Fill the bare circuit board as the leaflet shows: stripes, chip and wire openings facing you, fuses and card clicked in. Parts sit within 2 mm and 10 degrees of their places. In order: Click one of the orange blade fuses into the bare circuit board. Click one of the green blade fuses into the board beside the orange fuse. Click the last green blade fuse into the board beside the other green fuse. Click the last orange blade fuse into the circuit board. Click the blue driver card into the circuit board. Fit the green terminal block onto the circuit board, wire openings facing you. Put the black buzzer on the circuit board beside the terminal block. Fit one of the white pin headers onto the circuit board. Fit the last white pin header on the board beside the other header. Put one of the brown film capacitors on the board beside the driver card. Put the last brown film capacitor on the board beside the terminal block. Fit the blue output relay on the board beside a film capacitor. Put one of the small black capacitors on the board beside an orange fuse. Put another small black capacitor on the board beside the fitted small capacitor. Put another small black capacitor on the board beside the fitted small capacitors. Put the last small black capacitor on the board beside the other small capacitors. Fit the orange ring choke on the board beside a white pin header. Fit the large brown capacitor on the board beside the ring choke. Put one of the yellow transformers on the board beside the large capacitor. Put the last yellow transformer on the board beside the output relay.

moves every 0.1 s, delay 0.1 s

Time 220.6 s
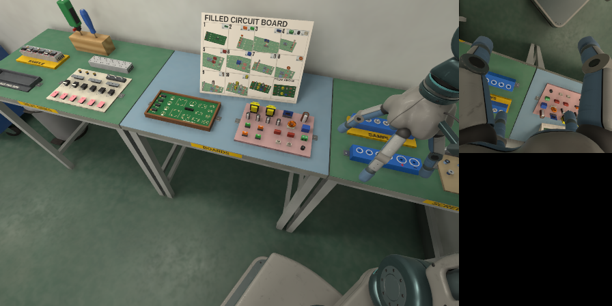C556 R586603324500600500424500565160t500407658i593500658m500593658r407500658e584547256 E541556

hold
B500500502
B500500507
B500500514
B500500522
B500500528
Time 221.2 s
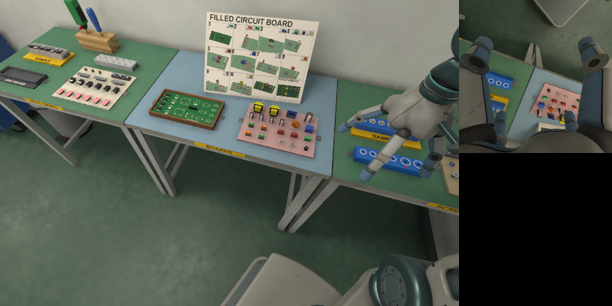C556 R586603324500600500424500565160t500407658i593500658m500593658r407500658e585547256 E541556

R499500500 B500500534
B500500540
B500500547
B500500552
B500500557
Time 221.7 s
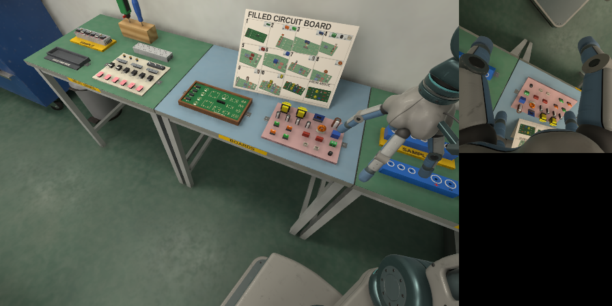C556 R586603324500600500424500565160t500407658i593500658m500593658r407500658e585547255 E541556

B500500561
B500500565
B500500569
R499500500 B500500573
B500500577
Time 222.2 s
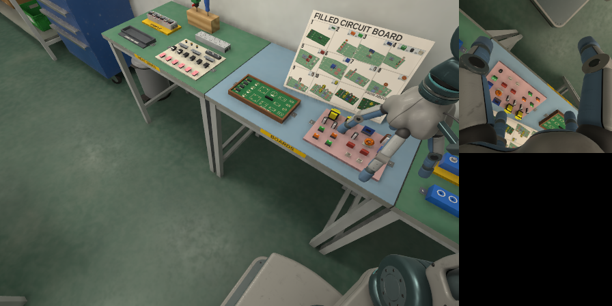C556 R586603324500600500424500565160t500407658i593500658m500593658r407500658e585547255 E541556

B500500579
B500500581
R500499500 B500500582
B500500583
B500500583
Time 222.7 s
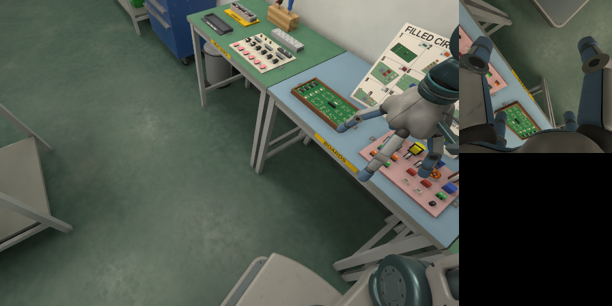C556 R586603324500600500424500565160t500407658i593500658m500593658r407500658e586547255 E541556

R500500500 B500500583
B500500582
B500500580
B500500577
B500500574
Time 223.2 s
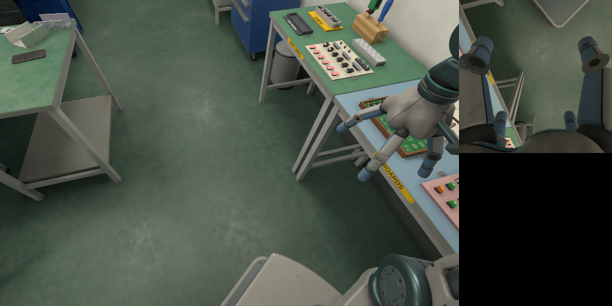C556 R586603324500600500424500565160t500407658i593500658m500593658r407500658e586547255 E541556

B500500572
B500500568
B500500563
R501500500 B500500558
B500500554
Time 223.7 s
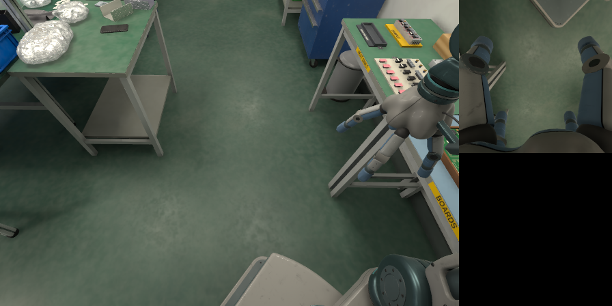C556 R586603324500600500424500565160t500407658i593500658m500593658r407500658e585547255 E541556

B500500549
B500500542
B500500536
R501500499 B500500530
B500500524
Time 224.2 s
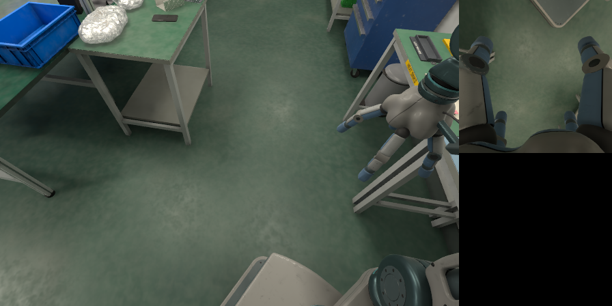C556 R586603324500600500424500565160t500407658i593500658m500593658r407500658e585547256 E541556

B500500516
B500500510
B501500504
B507500500
R501500500 B516500499
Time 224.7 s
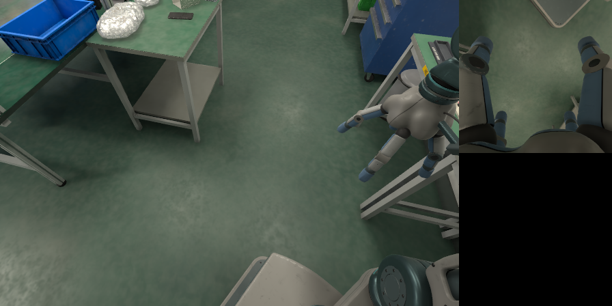C556 R586603324500600500424500565160t500407658i593500658m500593658r407500658e585547256 E541556

B527500499
B538500499
B547500499
B554500499
B559500499
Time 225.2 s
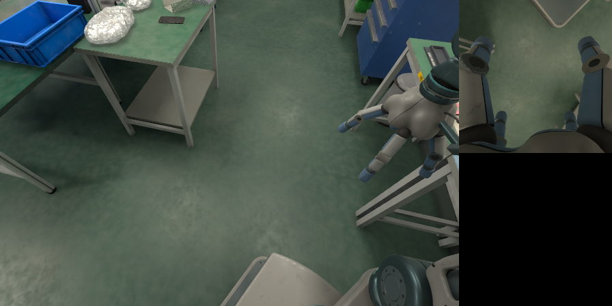C556 R586603324500600500424500565160t500407658i593500658m500593658r407500658e583547254 E541556

B562500499
B564500499
B564500499
B562500499
B558500499
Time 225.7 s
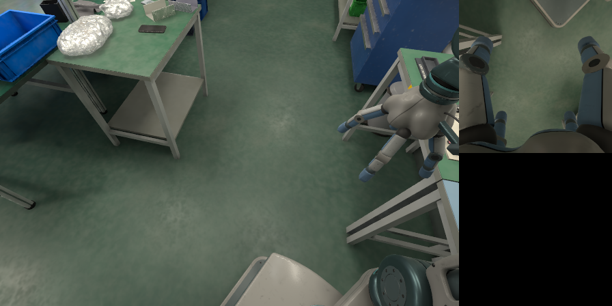C556 R586603324500600500424500565160t500407658i593500658m500593658r407500658e582547253 E541556

B552500499
B544500499
B535500499
B525500500
B514500500
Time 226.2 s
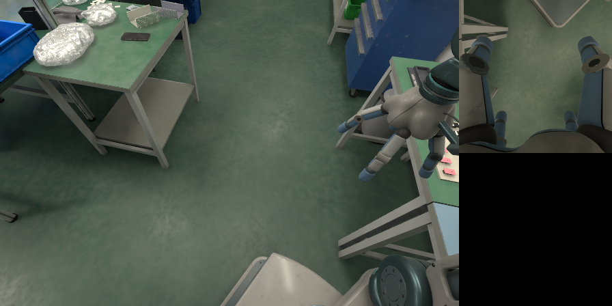C556 R586603324500600500424500565160t500407658i593500658m500593658r407500658e583547255 E541556

B505500498
B500500491
B499500479
B500500466
R501500500 B500500455
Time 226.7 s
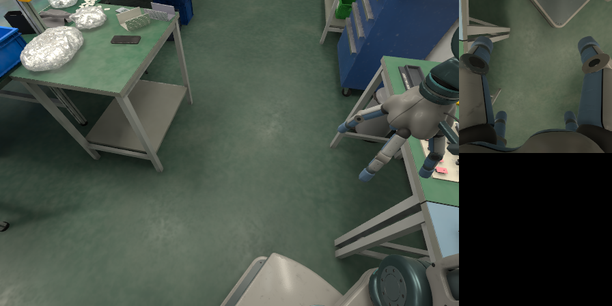C556 R586603324500600500424500565160t500407658i593500658m500593658r407500658e584547257 E541556

B500500446
R501500499 B500500438
B500500432
B500500428
B500500426
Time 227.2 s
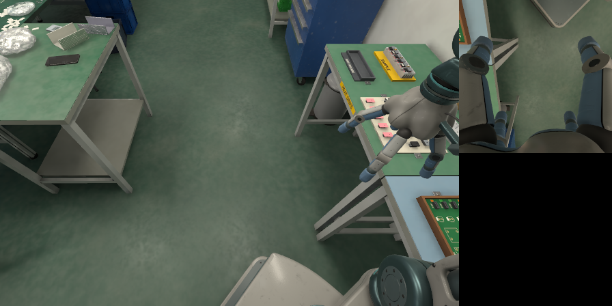C556 R587603324500600500424500565160t500407658i593500658m500593658r407500658e584547257 E541556

B500500425
B500500426
B500500430
B500500436
B500500444
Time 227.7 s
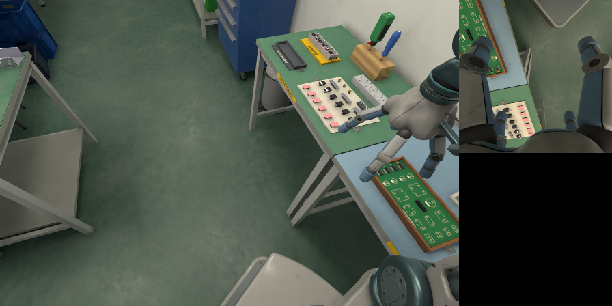C556 R587603324500600500424500565160t500407658i593500658m500593658r407500658e584547257 E541556

B500500453
B500500464
B500500475
R499499500 B500500487
R498499501
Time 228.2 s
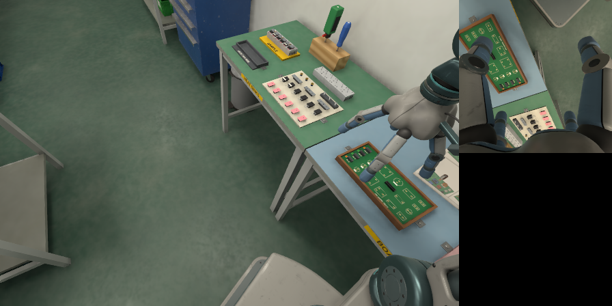C556 R587603324500600500424500565160t500407658i593500658m500593658r407500658e584547256 E541556

R499500501
R500500500
hold
hold
hold
hold
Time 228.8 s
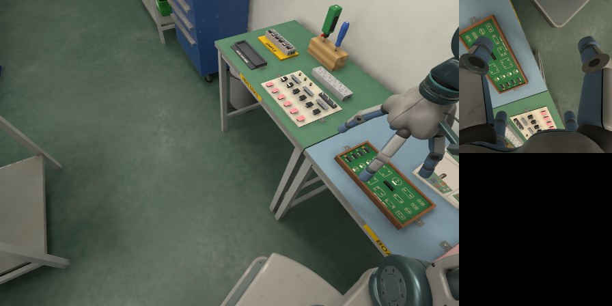C556 R586603324500600500424500565160t500407658i593500658m500593658r407500658e584547256 E541556

E493499
E474496
E446493
E414488
E386484
E364481
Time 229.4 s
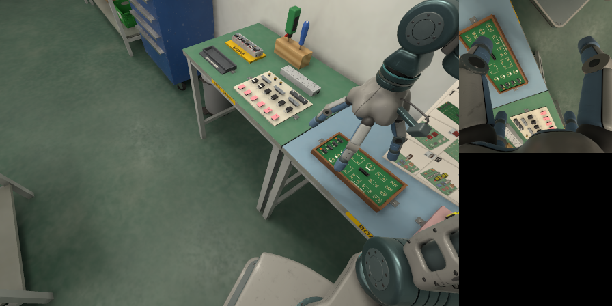C555 R567603339500600500413500549160t500407658i593500658m500593658r407500658e579547272 E530555

E352480
E349479
E357480
E374483
E399486
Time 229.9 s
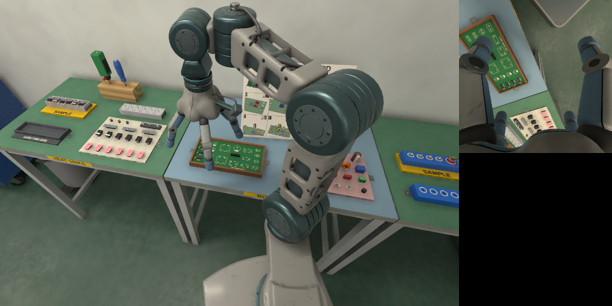C548 R473605354500600500404500474160t500407658i593500658m500593658r407500658e529549315 E485548

E431491
hold
hold
hold
hold
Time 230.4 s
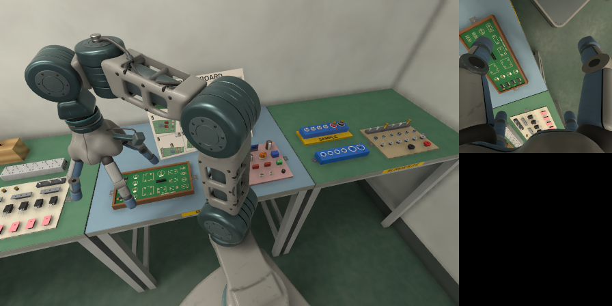C545 R430606336500600500420500440160t500407658i593500658m500593658r407500658e496550319 E463545

hold
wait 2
R503501502500502500500t500511500i490500500m500490500r510500500e506500488
R509502505500504500500t500512500i488500500m500488500r512500500e512501477
R518504508500507500500t500511500i489500500m500489500r511500500e516503474
R525505512500509500500t500510499i490500499m500490499r510500499e517503479
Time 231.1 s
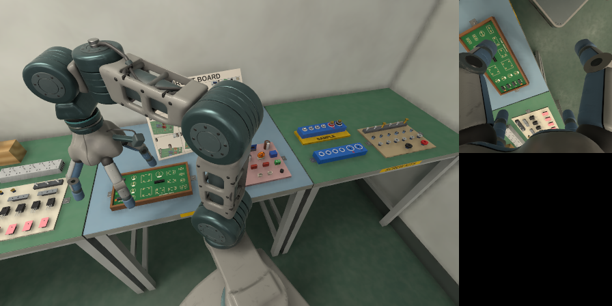C545 R431607336500600499419500442151t500416658i586500658m500586658r414500658e498550315 E463545

R532506516501512500500t500511500i489500500m500489500r511500500e521504485
R537507519501515500500t500511500i489500500m500489500r511500500
R541509521500517500500t500512500i489500500m500489500r511500500
R543512523500517500500t500511500i489500500m500489500r511500500
R543512523500517499500t500511500i489500500m500489500r511500500
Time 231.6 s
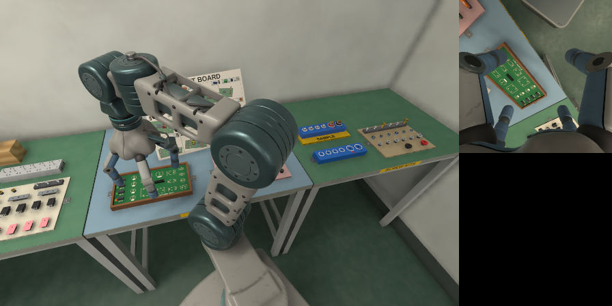C545 R448612345499600500407499463119t500432658i570500658m500570658r430500658e509552307 E463545

R543512523500517499500t500512500i489500500m500489500r511500500
R543512523500518500500t500512500i489500500m500489500r511500500
R543512523500518500500t500512500i488500500m500488500r512500500
R543512522500517499500t500512500i488500500m500488500r512500500
R543513523500517499500t500513500i488500500m500488500r512500500
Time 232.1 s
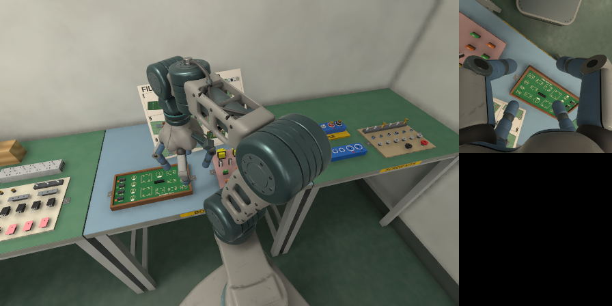C545 R471618358499600499400499494085t500450658i554500658m500554658r446500658e517554302 E463545

R543512523501517499500t500513500i487500500m500487500r513500500
R543512523501518499500t500513500i487500500m500487500r513500500
R542512523501518500500t500513500i487500500m500487500r513500500
R542512523500517500500t500508500i487500500m500487500r513500500
R540511521500516499500t500506499i487500499m500487499r513500499
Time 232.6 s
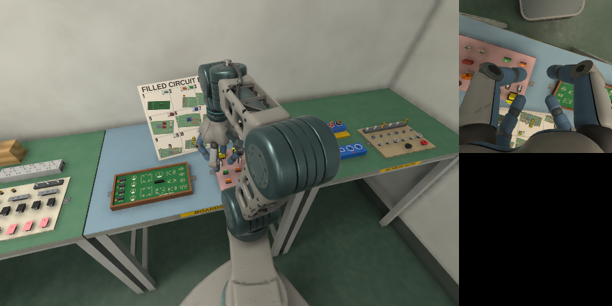C545 R494625370499600500403499526046t500470658i536500658m500536658r464500658e519553302 E463545

R535510518501514499500t500506498i492500497m500492497r508500497
R528508515501511499500t500518492i477500488m500477488r524500488
R522506512501509500500t500505498i491500497m500491497r509500497
R514504508500506500500t500511494i480500490m500480490r520500490
R508502504500504499500t500494503i506500504m500506504r494500504
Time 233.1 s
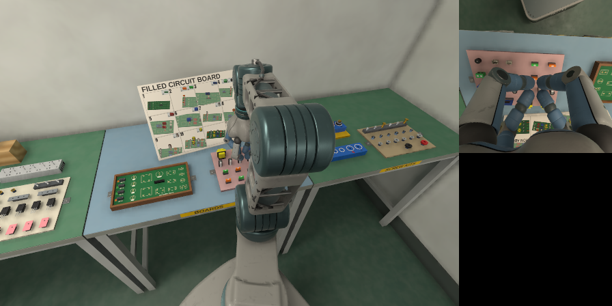C545 R511630379499600500412500548008t500487653i513500651m500514651r487500651e519551309 E463545

R503501502t500491504i511500506m500511506r489500506
hold
R500500500
hold
hold
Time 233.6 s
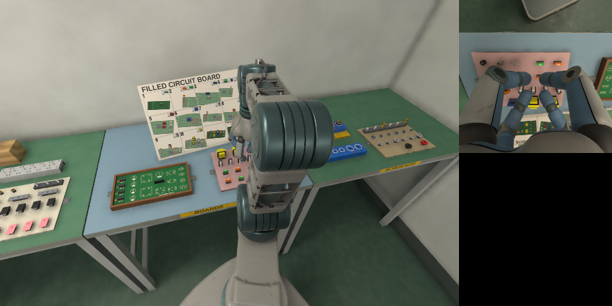C545 R514631380500600500414500551026t500477657i522500657m500522657r478500657e519551310 E463545

R497507504
R494516509
R492524514
R490528517
R490528516
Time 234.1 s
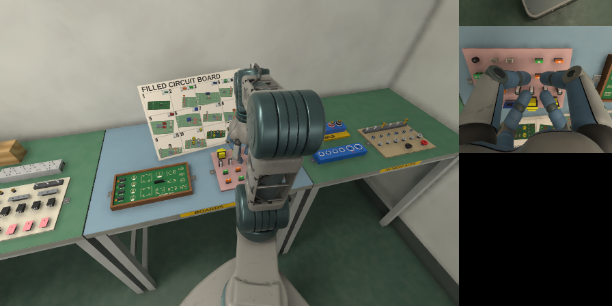C545 R511638384500600499414501551027t500477657i523500657m500523657r477500657e518550315 E463545

R491524514
R494516510
R496510506
R498505503
hold
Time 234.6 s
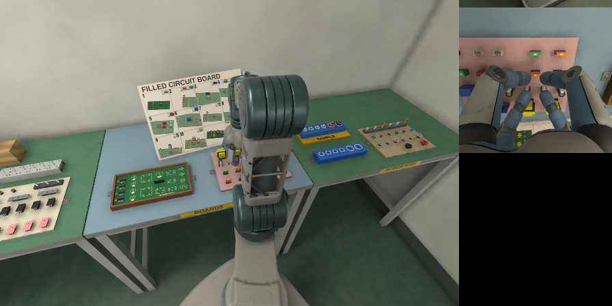C545 R507648390500600499414501551027t500477657i523500657m500523657r477500657e516550326 E463545

hold
hold
R500507500
R500514500
R500519500
R500519499
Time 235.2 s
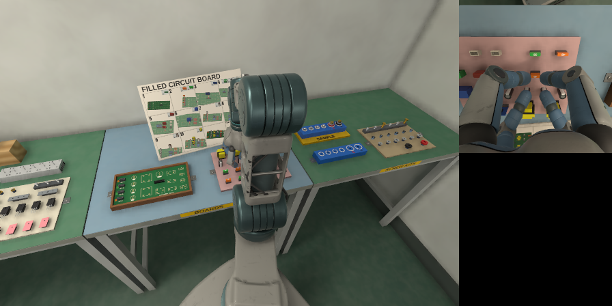C545 R507651390500600500414500551027t500477657i523500657m500523657r477500657e515550328 E463545

R500516499
R500513500
R500510500
R500508500
hold
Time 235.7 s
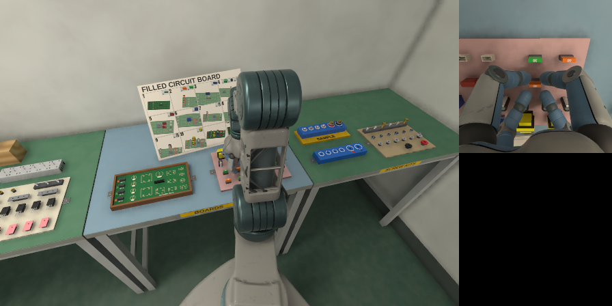C545 R507659390500600500414500551027t500477657i523500657m500523657r477500657e515551333 E463545

R500502500
hold
Rt500504500i496500500m500495500r505500500
hold
Ri495500500
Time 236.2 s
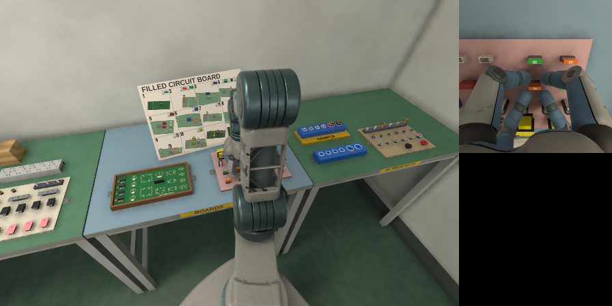C545 R507661390500600500414500551026t500477657i522500657m500522657r478500657e515551334 E463545

Rt500504500i495500500m500495500r505500500
Rt500504500i495500500m500495500r505500500
Rt500504500i495500500m500495500r505500500
Rt500504500i495500500m500495500r505500500
Rt500503498i494500497m500494497r506500497
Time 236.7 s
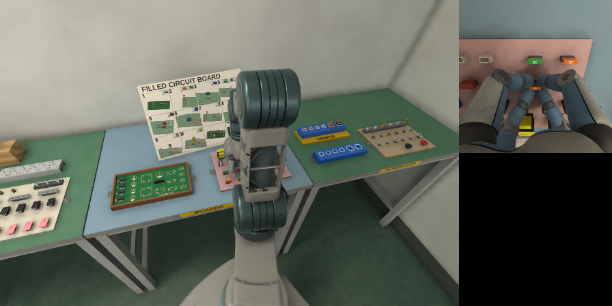C545 R507661390500600500414500551013t500484657i515500658m500515658r485500658e515551334 E463545

Rt500511494i482500489m500482489r518500489
Rt500518489i472500480m500471480r528500480
R500497500t500519488i471500479m500471479r529500479
R500491500t500517489i472500480r528500480
R497484500
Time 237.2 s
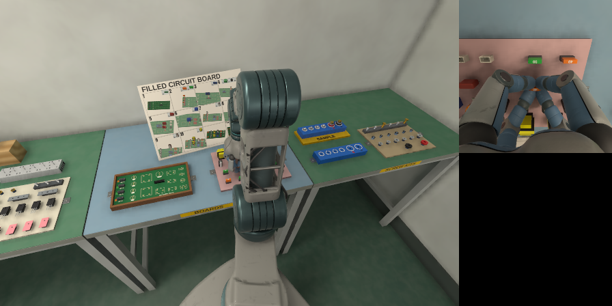C545 R507660390500600500414500551006t500487655i512500656m500512656r488500656e515551333 E463545

R492477499
R480475498
R465477496
R453483495
R447490494
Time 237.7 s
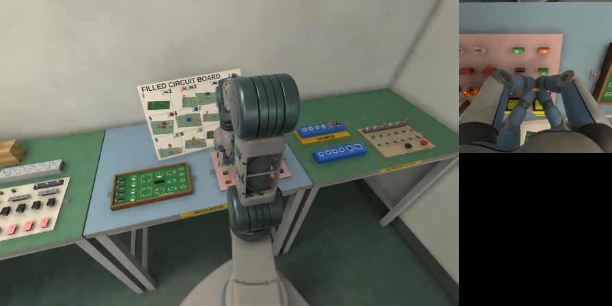C545 R496648389500600500414500551006t500487655i512500656m500512656r488500656e512550327 E463545

R445495494
R444499493
R443500494
R443500494
R444500494
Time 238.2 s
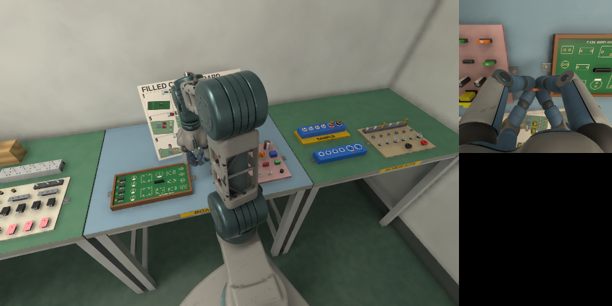C545 R467646386501600500414501551006t500487655i512500656m500512656r488500656e500551328 E463545

R444500493
R444500493
R444500494
R444500494
R444500494
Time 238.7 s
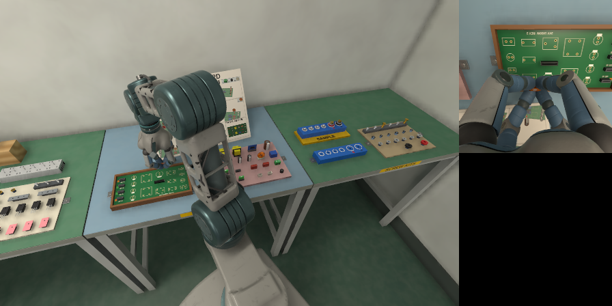C545 R437646382501600500414501551006t500487655i512500656m500512656r488500656e483553332 E463545

R444501493t500516491
R444502494
R447505494
R452509495
R463514496
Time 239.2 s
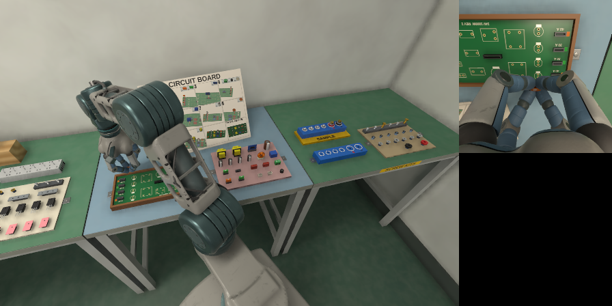C545 R408648379501600499414501551006t500487655i512500656m500512656r488500656e463560335 E463545

R477519498
R489518499
R496513500
R500507500
hold
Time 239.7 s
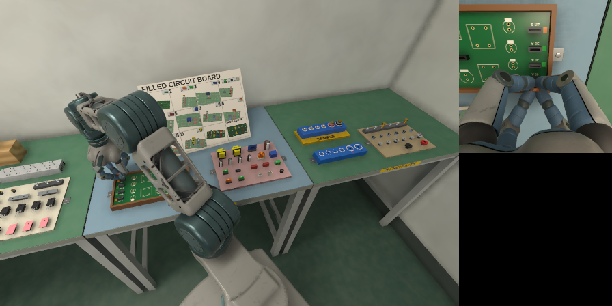C545 R399656378501600500414501551006t500487655i512500656m500512656r488500656e453566337 E463545

hold
R500500500
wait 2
R500501500
R500503500
R500504500
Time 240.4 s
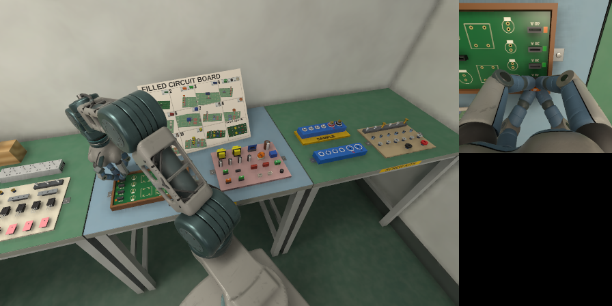C545 R399656378500600500414500551006t500487655i512500656m500512656r488500656e453566338 E463545

R500504500
R500503500
R500503500
R500504500
R500505500
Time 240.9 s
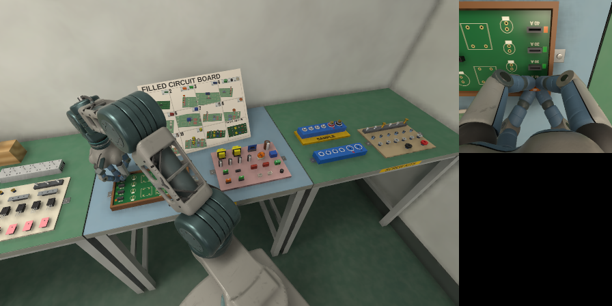C545 R399658378500600500414500551006t500487655i512500656m500512656r488500656e452566338 E463545

R500508500
R501510499
R501513499500500500500
R501514499
R501513499
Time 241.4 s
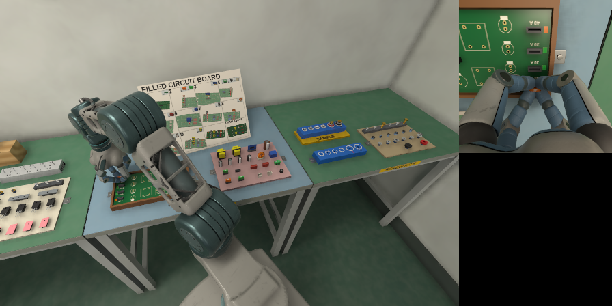C545 R398660378499600501414499551005t500487655i512500656m500512656r489500656e452567338 E463545

hold
hold
hold
R501507500
R501505500
R500502500
